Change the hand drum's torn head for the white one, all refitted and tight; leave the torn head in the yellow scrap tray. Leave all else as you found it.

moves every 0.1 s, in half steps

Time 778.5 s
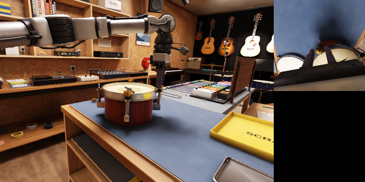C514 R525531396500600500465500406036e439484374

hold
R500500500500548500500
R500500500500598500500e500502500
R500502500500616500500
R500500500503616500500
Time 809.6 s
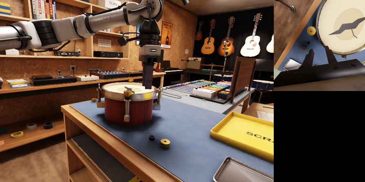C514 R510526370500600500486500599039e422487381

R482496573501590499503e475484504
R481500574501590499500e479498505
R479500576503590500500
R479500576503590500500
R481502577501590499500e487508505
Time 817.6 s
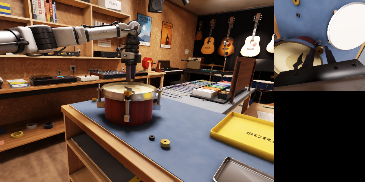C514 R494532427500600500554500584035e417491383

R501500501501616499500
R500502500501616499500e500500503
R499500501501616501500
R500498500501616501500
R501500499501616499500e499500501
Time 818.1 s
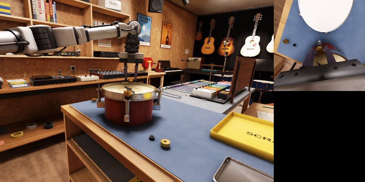C514 R494531427499600500600501491035e418492383

R500502500501608499465
R499500501500568500500
R500500500500526500500
hold
hold
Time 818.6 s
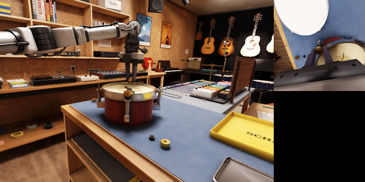C514 R494532427500600500582500442026e417492383

hold
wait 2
R500500500500450500500
R500500500499400501500e500496497
R500500500499382501500
R500500500500380500500e500496500
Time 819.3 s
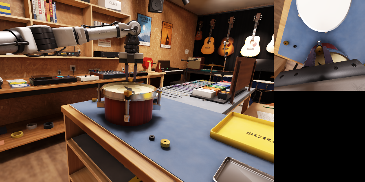C514 R494532427500600500600500508026e417491383

R500500500499380499500
R500500500499380499500e501500501
R500500500499380499500
R500500500497380500500e501496499
R500500500497380500500
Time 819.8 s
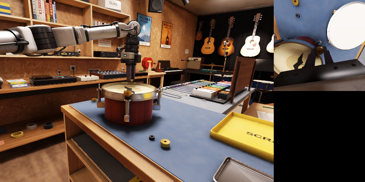C514 R494532427500600500535500594026e417491383

R500500500499380501500e500494497
R500500500497380500500
R501500501499380499500
R501500501499380499500e500498500
R501500501499380499500
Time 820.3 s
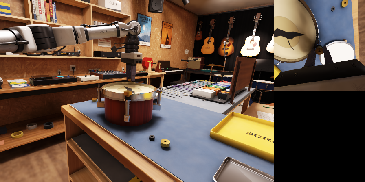C514 R494531427500600500431500572026e417491383

R501500501499380499500
R501500501499380499500e499494499
R501500501499380499500
R501500501499380499500
R501500501499380499500e496500499
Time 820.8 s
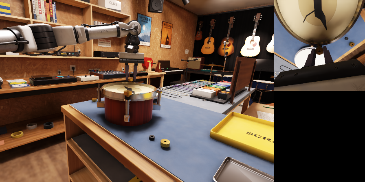C514 R494531427499600500405499469026e418490383

R501500501500380497500
R499500501501380499500
R499500501500390500510e496494499
R500500500500430500500
R500500500501474499500
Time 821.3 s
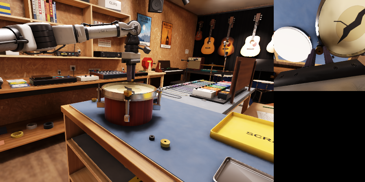C514 R494531427500600500462500407026e417489383

hold
hold
hold
hold
hold
R500500500500548500500
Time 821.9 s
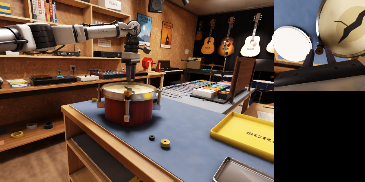C514 R494531427500600500459501409036e417489383

R500500500500596500500
R500500500500612500500e504504501
R500500500501614501500
R500500500501614501500e501496499
R500500500500614500500
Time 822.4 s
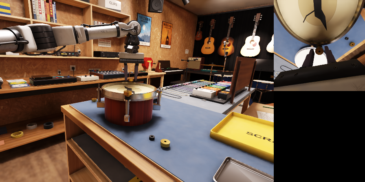C514 R494531427500600500400500491036e417490383

R500498500501614499500
R500500500501614499500e497500500
R500500500501614501500
R500500500501614501500
R500502500501614501500e504502501
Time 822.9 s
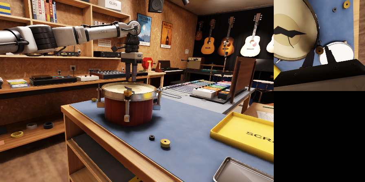C514 R494532427500600500444500583036e417491383

R499500501500614500500
R500498500500614500500e501494499
R500500500501614499500
R500500500503614500500
R500500500501614501500e499502499
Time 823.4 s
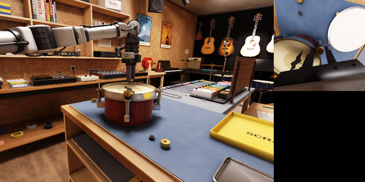C514 R494531427500600500546500589036e417491383

R500500500501614501500
R500500500500614500500e499496499
R500500500500614500500
R501498501501614499500
R500500500501614499500e500500503
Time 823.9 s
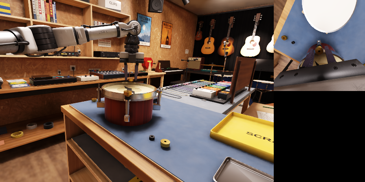C514 R494531427500600500599500512036e418491383

R500502500501606501464
R500500500501566501500
R500500500500524500500
hold
hold
hold
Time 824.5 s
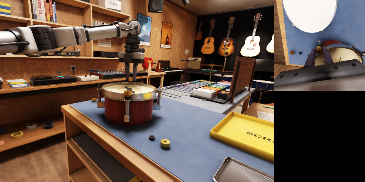C514 R494531427500600500593501462026e418491383

R500500500500492500500
R500500500499450499500
R500500500499404499500e496494499
R500500500499384499500
R500500500500382500500
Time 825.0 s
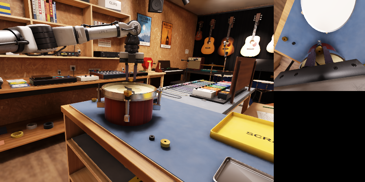C514 R494531427500600500598500520026e418491383

R500500500500380500500e500498500
R500500500499380499500
R500500500499380499500
R500500500499380499500e499500501
R500500500499380501500
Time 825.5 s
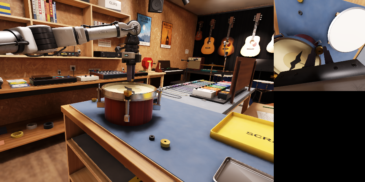C514 R494531427500600500535500594026e417491383

R500500500497380500500e501494499
R500500500499380499500
R500500500499380499500
R500500500499380499500e501498501
R500500500499382499500
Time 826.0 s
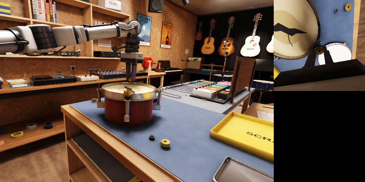C514 R494531427500600501423499564026e417490383

R500500500499382499500e500496500
R500500500497380497500
R500500500497380497500
R500500500499380499500e497496500
R500500500500380500500
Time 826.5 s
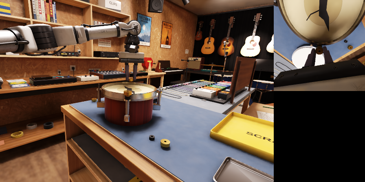C514 R494531427500600500409500459026e417490383

R500500500500380500500
R500500500499380499500e497496500
R500500500499388499510
R500500500500430500500
R500500500500474500500
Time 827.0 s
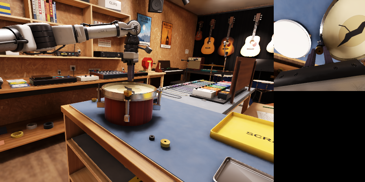C514 R494531427500600500483500402026e417489383

hold
hold
hold
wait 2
R500500500500548500500
R500500500500596500500e499498499
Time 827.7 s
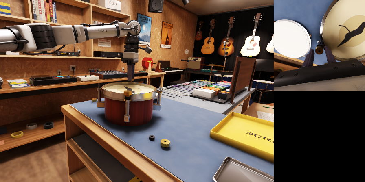C514 R494531427500600500471500404036e417490383

R500500500501614501500
R499498501501614501500
R500500500500614500500e499500499
R500502500500614500500
R500500500503614500500
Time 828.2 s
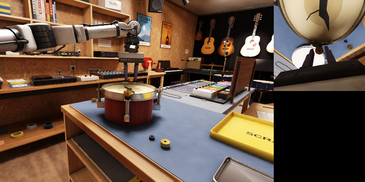C514 R494531427500600500402500479036e417490383

R500500500501614499500e499500501
R500500500500614500500
R500498500501614501500
R500500500501614501500e501498499
R500500500501614501500
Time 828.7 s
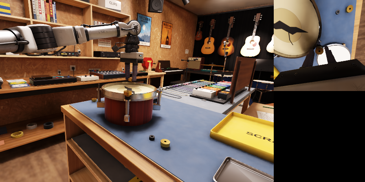C514 R494531427500600500435500576036e417490383

R500500500501614499500
R500502500500614500500e500502500
R500500500501614501500
R500498500503614500500
R500500500500614500500e499500499
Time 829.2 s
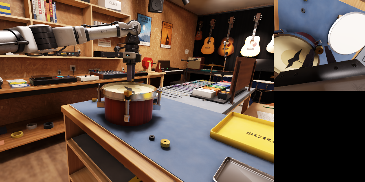C514 R494531427500600500525500597036e417491383

R499500501500614500500
R500500500501614501500
R500500500503614500500e499498501
R501500499500614500500
R500500500500606500465
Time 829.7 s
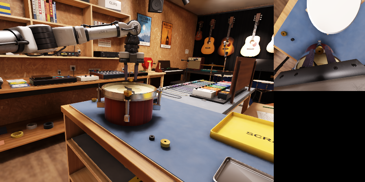C514 R494531427500600500597500524036e418491383

R500500500500566500500e496500499
R500500500500524500500
hold
hold
hold
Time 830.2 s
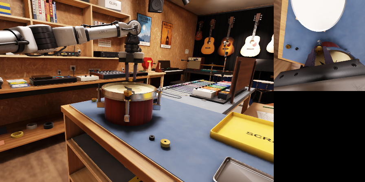C514 R494531427500600500599500484026e418491383

R500500500500492500500
R500500500500450500500
R500500500500406500500e500498500
R500500500500386500500
R500500500500382500500e500498500
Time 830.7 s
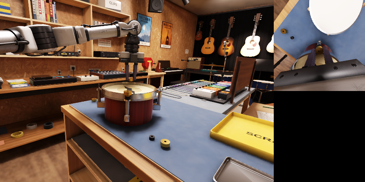C514 R494531427500600500591500541026e418491383

R500500500499382499500
R500500500499382499500e500496500
R500500500499382499500
R500500500497382500500
R500500500497380500500e503498500
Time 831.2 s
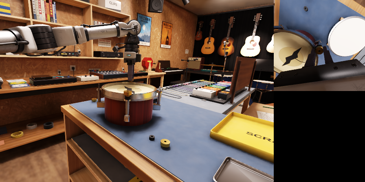C514 R494531427500600500504500600026e417491383

R500500500497380500500
R500500500499382499500e501494501
R500500500499382499500
R500500500499382499500
R500500500499382499500e501500501
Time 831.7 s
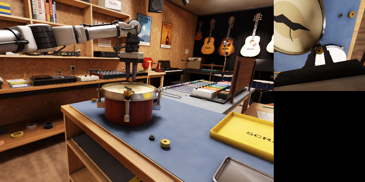C514 R494531427500600500412499548026e417490383

R500500500499382499500
R500500500499382499500e496496499
R500500500499382499500
R500500500499380499500e496496499
R500500500499380499500
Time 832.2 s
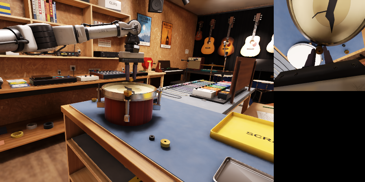C514 R494531427500600500418500443026e418489383

R500500500499382499500
R500500500499382499500e497494500
R500500500500390500500
R500496500500432500500
R500494500500476500500
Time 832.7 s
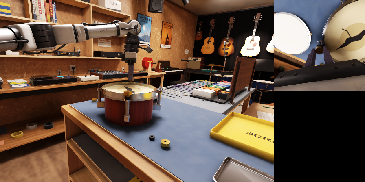C514 R494531427500600500499500400026e417489383

R500494500
hold
hold
hold
R500484500
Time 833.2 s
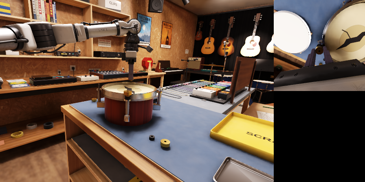C514 R494530427500600500501500400026e417489383

R500470500
R500462500
R500464500
R500478500
R500492500
